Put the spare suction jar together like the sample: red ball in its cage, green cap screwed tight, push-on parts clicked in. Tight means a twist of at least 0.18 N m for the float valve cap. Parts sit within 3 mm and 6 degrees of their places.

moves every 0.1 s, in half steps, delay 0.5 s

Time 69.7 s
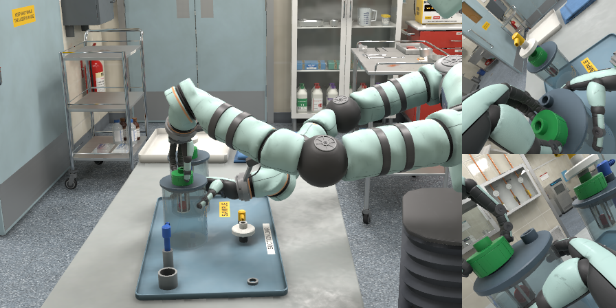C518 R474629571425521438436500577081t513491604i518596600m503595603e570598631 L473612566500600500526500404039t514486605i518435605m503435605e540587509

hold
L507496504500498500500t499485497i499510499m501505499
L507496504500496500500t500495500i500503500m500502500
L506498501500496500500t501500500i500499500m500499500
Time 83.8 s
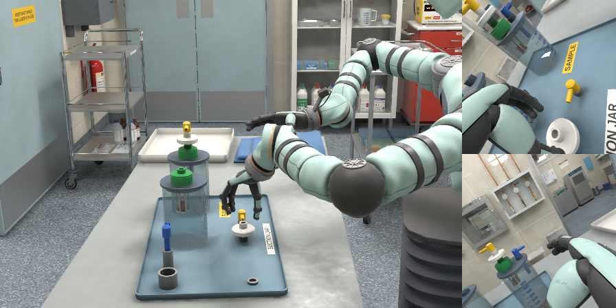C518 R523608635442524422420500560081t513472591i518607592m503608593e607572709 L505637571500600500580500440054t513494605i518427605m503427605e551592487

hold
hold
R503496499
R501496498 L501496498
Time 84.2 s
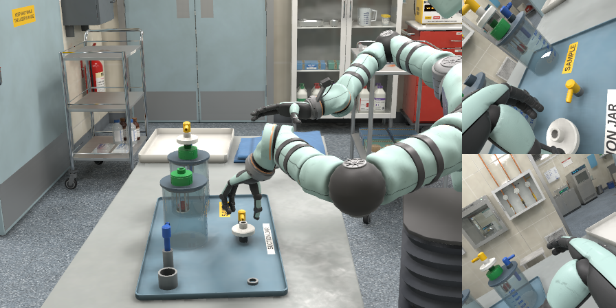C518 R527605645444524421419500558081t513472591i518607592m503608593e618568713 L505637571500600500580500440054t513494605i518427605m503427605e551592487

L499496497
hold
hold
hold
L503512499t500495500i500505500m500505500
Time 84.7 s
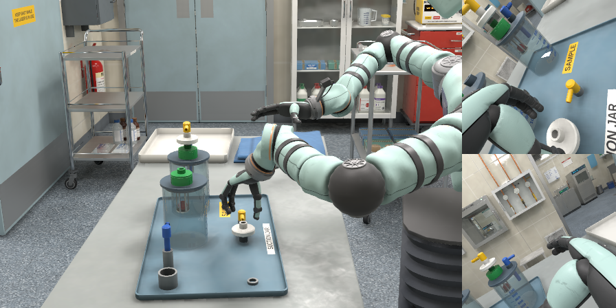C518 R527605645444524421419500558081t513472591i518607592m503608593e618568713 L505637571500600500580500440054t513494605i518427605m503427605e551592487

L503524499
L501526498i500505500m500505500
L501520498t500496500i500505500m500505500
L502510501t500496500i500505500m500505500
L502504501t500496500i500505500m500505500
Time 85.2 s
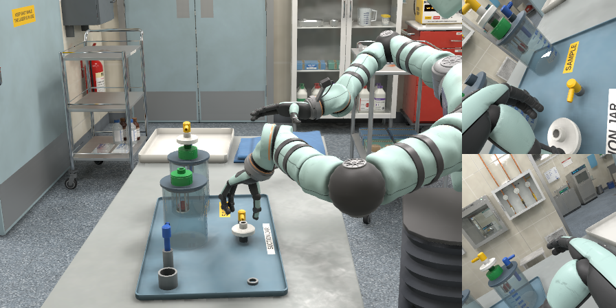C518 R527605645444524421419500558081t513472591i518607592m503608593e618568713 L505637570500600500580500440054t513494605i518427605m503427605e551592487

Lt500496500i500505500m500505500
Lt500496500i500505500m500505500
Lt500496500i500505500m500505500
Lt500496500i500505500m500505500
